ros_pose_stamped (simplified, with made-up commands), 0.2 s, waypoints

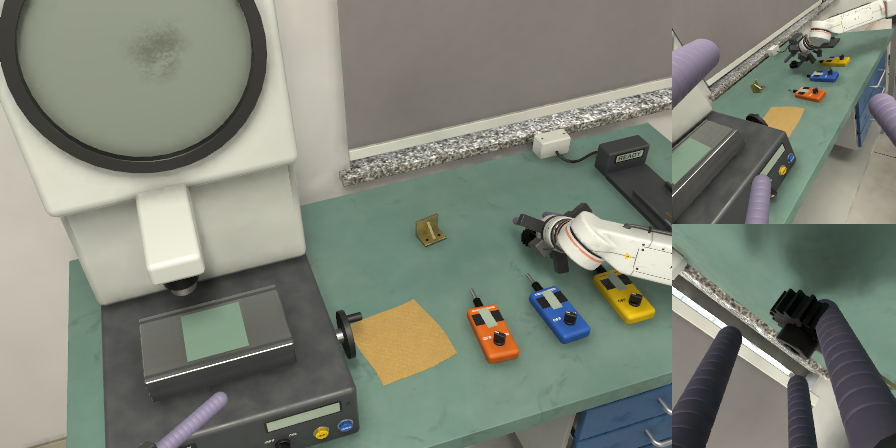R 499 -754 69, 52 -63 -58, -37 44 -82, 58. L 608 76 379, -15 -98 -12, -99 16 -6, 116. Camera 285 349 1048, 40 -63 -66, -87 -48 -7
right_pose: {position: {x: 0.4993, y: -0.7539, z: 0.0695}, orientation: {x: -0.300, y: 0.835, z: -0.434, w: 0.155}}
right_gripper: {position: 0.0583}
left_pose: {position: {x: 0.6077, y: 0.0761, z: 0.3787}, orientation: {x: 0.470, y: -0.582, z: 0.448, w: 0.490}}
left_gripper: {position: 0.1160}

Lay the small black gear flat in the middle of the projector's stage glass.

right_pose: {position: {x: 0.5019, y: -0.7503, z: 0.0895}, orientation: {x: -0.301, y: 0.834, z: -0.436, w: 0.158}}
right_gripper: {position: 0.0187}
left_pose: {position: {x: 0.6080, y: 0.0760, z: 0.3785}, orientation: {x: 0.469, y: -0.582, z: 0.448, w: 0.490}}
